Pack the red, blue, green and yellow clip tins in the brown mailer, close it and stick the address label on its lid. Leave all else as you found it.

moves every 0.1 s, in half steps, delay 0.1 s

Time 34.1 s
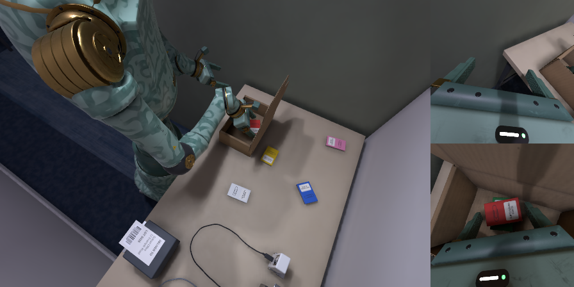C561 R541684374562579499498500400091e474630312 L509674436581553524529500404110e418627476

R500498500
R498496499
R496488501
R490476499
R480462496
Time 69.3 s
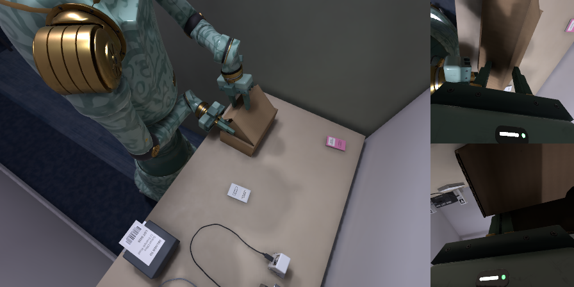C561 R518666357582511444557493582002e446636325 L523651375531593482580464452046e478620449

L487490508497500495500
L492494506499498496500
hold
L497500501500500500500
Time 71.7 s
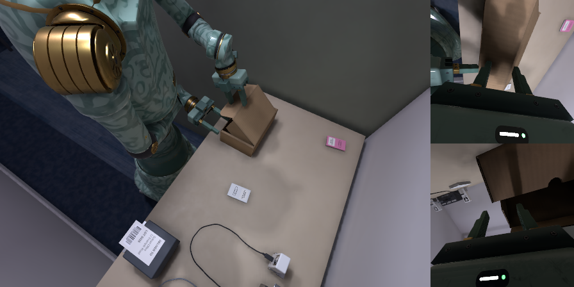C561 R507664362582513444557492582060e445636326 L521650377534592480579461453046e477621451

R473492458499502502500
R479492445496504505500
R491494434494504513500
R503496425492504518500e481492440
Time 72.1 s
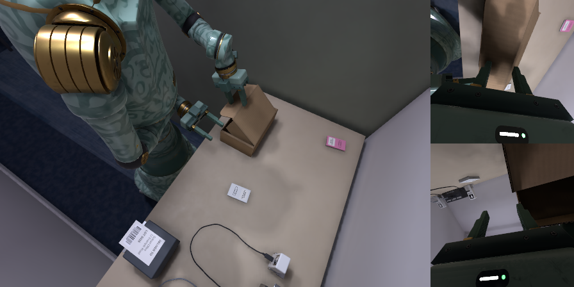C561 R501662352581515443558496581060e439636318 L521650377534592481579461453046e477621451

R516498417492502525500
R525496415493496529500
R536496425497490530500
R546494441501484530500e542474415
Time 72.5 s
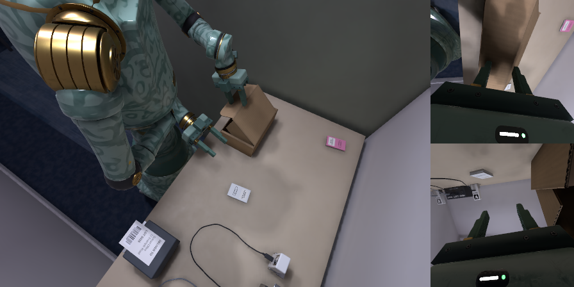C561 R506662335578527443556512582060e438634302 L521650377534592481579461453046e477621451

R551494457504478528500e551470418
R551494472506476527500e553464426
R552494483507474523500
R553494492507472523500
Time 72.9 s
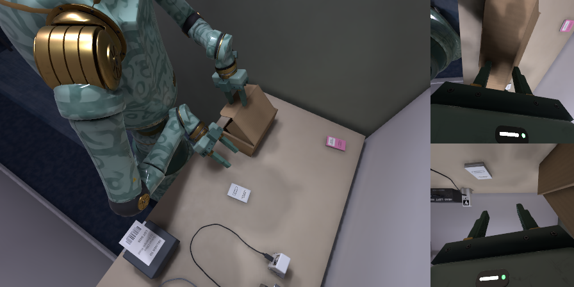C561 R518661326578547460535519592060e451625281 L521650376534592481579461453046e477621451

R551496499507472523500
R551496505510470522500
R551496510510470522500
R550498514508470521500e557452466
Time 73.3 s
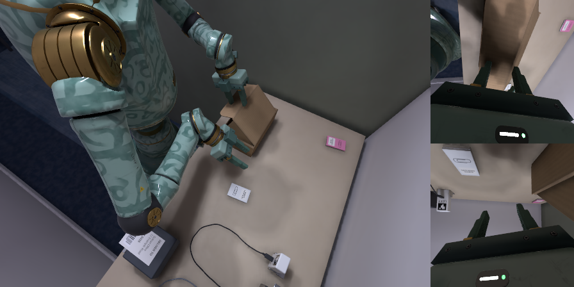C561 R528660326576561478514518597060e459618273 L521650377534592481579461453046e477621451

R549500518505470523500
R550500520505470523500
R549500526507470523500
R547502530507470523500
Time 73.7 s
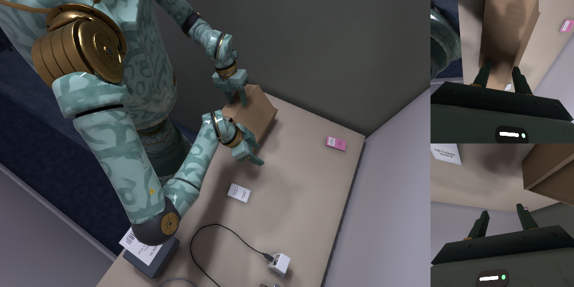C561 R539660331568574497489514598060e471609268 L521650377534592481579461453046e477621451

R547506536505470525500
R548510542503472524500
R546514548503474524500
R541520551503476524500
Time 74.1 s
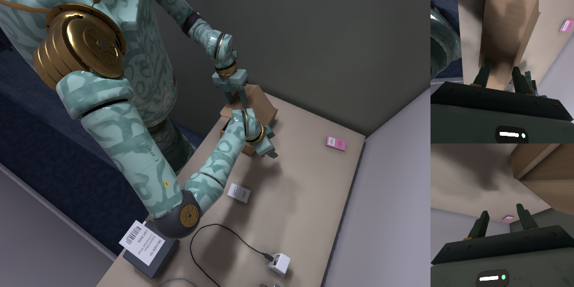C561 R549662339552584512466507594060e482604270 L521650376534592481579461453046e477621451

R531526548502480520500
R521532540502486513500
R510536528501492509500
R499536516
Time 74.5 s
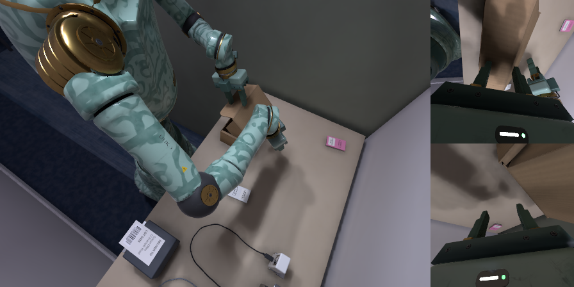C561 R556670349538591520453500588060e492606282 L521650376534592481579461453046e477621451

R491530510
R489522507
R492512504500500500500
R493506502
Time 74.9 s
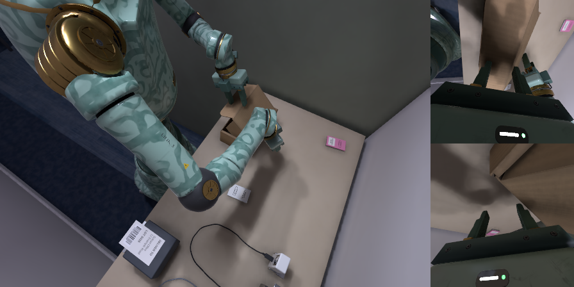C561 R554675351537591520453500588060e491608283 L521650376534592481579461453046e477621451

R495502503
hold
hold
L503504499
L506508495500502500500
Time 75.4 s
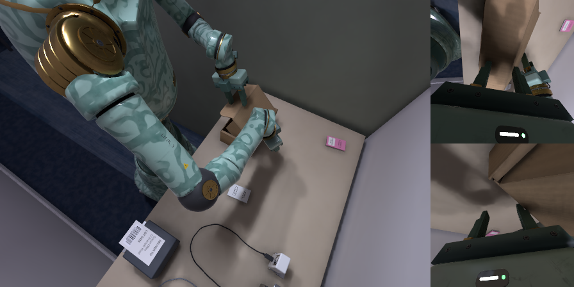C561 R554675351537591520453500588060e491609284 L521650376534592481579461453046e477621451

L509516492
L511522491498502499500
L511524491500502500500
L511528491501502503500
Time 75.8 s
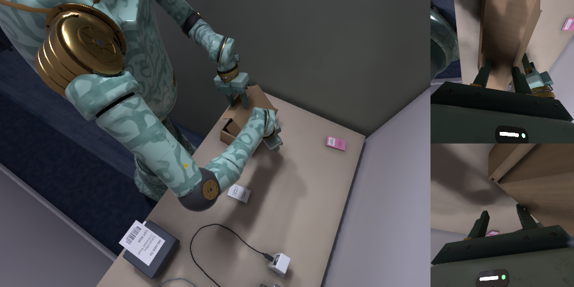C561 R553675351537591520453500588060e491609284 L523653375533592480579461452046e477621451

L511530493503500505500
L508530494503500505500
L505532497505500506500
L500534500506500508500
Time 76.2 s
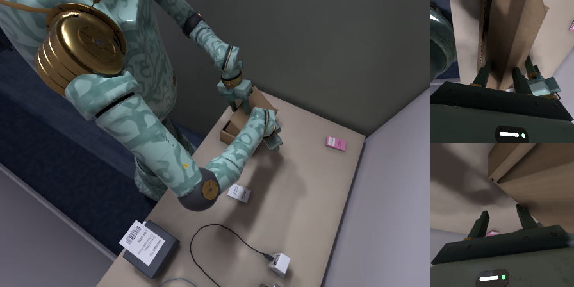C561 R553675351537591520453500588060e491609284 L525659374530594482580465451046e478621448

L494532505505500510500
L489530507505500510500
L492524506506500508500
L494518505505500506500
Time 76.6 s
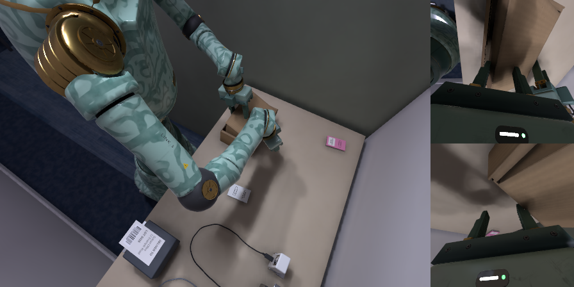C561 R553675351537591520453500588060e491609284 L523666375523596486582473449047e478621446

hold
hold
hold
hold
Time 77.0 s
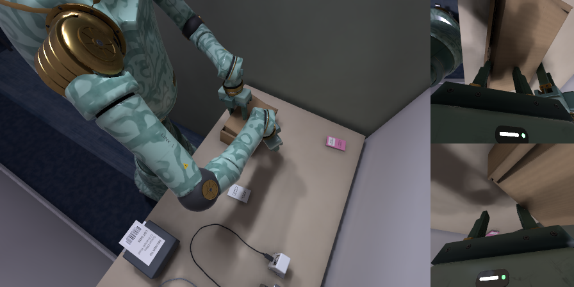C561 R553675351537591520453500588060e491609284 L523667375522597487582475449047e477621446

L499504502501500503530
hold
L500506500
L498508499
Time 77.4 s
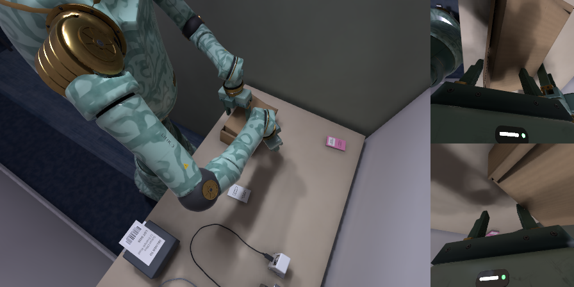C561 R553675351537591520453500588060e491609284 L523668375521597487582476449078e478621446

L497512501
L497518501
L497528501
L497532501
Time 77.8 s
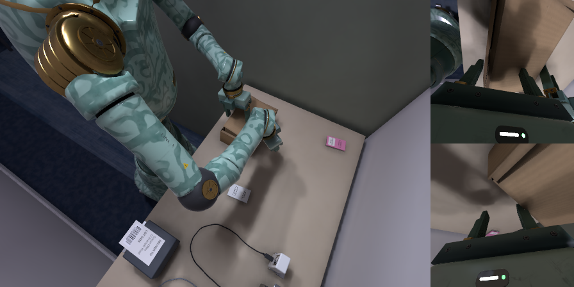C561 R553675351537591520453500588060e491609284 L523671375521597487582475449077e477621446

L497528501
L497520501
hold
hold
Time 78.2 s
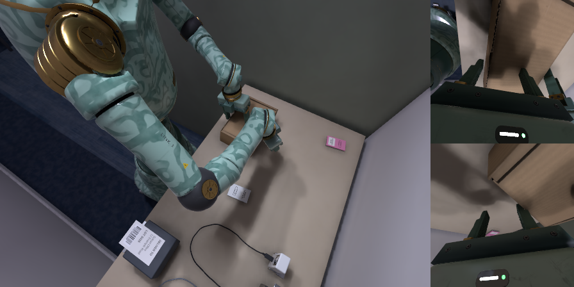C561 R553675351537591520453500588060e491609284 L523674375522597486582474449078e476622446

L497512501
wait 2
R501490498500500500485 L497502503
R501478496 L494490505
R500466487496498499500 L494472506501498503500
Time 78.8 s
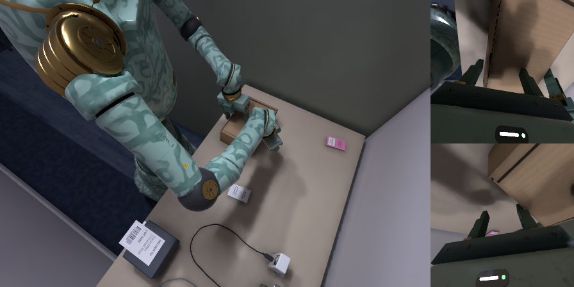C561 R553675351537591520453500588058e491609283 L522674375522597486582474449078e476622447

R496460478493494496500e506474475 L494456506499494497500
R490462457485492493500 L494458513497490495500
R484470438480488491500 L496468520496486492500
R478478422474484488500 L498484527493478487500
